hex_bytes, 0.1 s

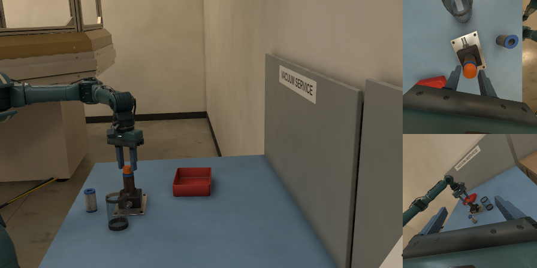R -556 312 988, 91 8 40, 34 40 -85, 110. L -252 455 1249, 0 100 0, -88 0 47, 39. Base. Camera 596, -1 27 96, 100 3 0

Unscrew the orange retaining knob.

8008008008008008000008008008008047FFAA1A43800800800
